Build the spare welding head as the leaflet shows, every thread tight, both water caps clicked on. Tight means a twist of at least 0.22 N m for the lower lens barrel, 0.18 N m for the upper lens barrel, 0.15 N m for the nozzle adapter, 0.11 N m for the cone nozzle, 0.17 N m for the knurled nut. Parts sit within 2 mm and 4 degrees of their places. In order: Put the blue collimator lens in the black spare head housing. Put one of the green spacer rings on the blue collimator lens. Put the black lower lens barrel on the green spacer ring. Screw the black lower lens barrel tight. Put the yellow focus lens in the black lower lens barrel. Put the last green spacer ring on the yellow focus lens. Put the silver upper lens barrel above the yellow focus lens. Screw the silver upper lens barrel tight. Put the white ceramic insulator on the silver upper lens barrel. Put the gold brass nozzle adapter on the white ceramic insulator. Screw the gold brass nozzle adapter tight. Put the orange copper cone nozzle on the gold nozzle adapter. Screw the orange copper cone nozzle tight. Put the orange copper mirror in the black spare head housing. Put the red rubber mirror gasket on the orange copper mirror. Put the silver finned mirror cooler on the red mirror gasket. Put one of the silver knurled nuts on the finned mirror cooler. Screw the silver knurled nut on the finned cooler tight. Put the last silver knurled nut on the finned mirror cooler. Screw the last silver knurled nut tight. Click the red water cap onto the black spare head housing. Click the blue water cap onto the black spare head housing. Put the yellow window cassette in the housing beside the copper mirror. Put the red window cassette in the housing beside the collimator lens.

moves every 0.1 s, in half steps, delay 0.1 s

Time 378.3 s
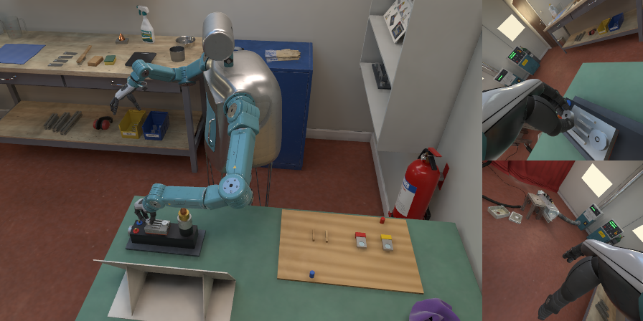C540 R353762659500600500403500475096t515488623i521606624m504606625e421746713 L399795511500600499580499439015t515468624i523438625m506439625e485729481

L499500502501598498500
L499500502500606500500
L499500502500612500500e398510540
L499500502500614500500
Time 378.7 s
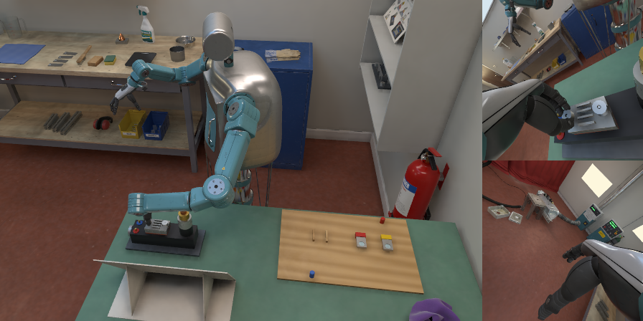C540 R353762659500600500403500475096t515488623i521606624m504606625e421746713 L399795511499600500519500402015t515468624i524438625m506439625e471734486

L499500502498614499500e395486550
L498500503498614499500
L499500502498594499500
L499500502498550496500t498487496i499508497
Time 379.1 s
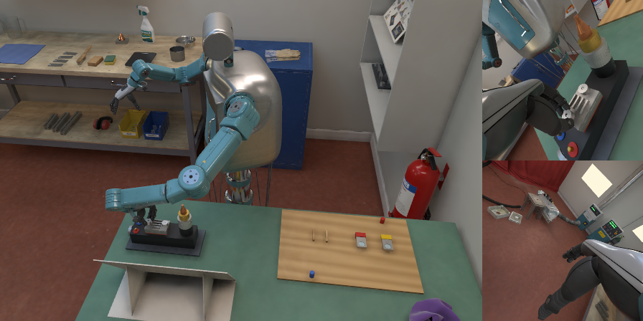C540 R353762659500600500403500475096t515488623i521606624m504606625e421746713 L398795511499600501441500419015t516468624i524438625m506439625e451732496

hold
L499500502498502499500
hold
Lt499493498i499504499m500503499
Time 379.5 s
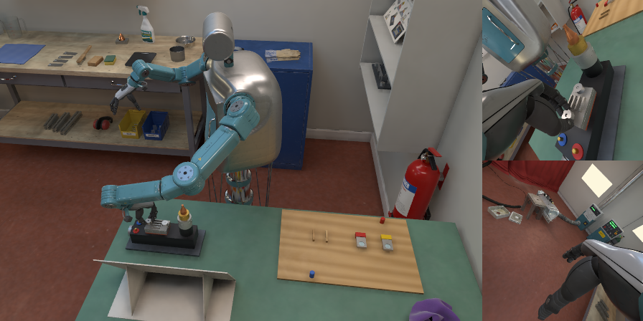C540 R353762659500600500403500475096t515488623i521606624m504606625e421746713 L398795511500600500431500427015t515468624i524438625m506439626e446731500

L500498503500496500500t500499500i500501500m500501500
L500498503500490500500t500501500i500499500m500499500
L502498501498484499500t500501500i500498500m500498500
L503498500498466499500t500502500i500498500m500498500
L503498500500436500500t500502500i500497500m500497500
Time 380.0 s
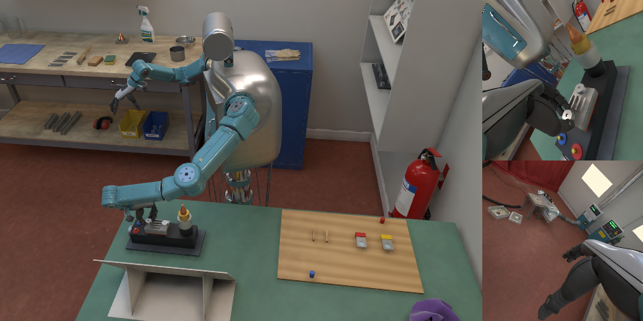C540 R353762659500600500403500475096t515488623i521606624m504606625e421746713 L398794511500600500436500423019t515470625i524436625m506437626e447732498

L501500498500412500500t500504500i500497500m500496500e571506454
L501500498500400500500i500498500
L501500498500396500500m500497500
L501500498502394501500t500500499
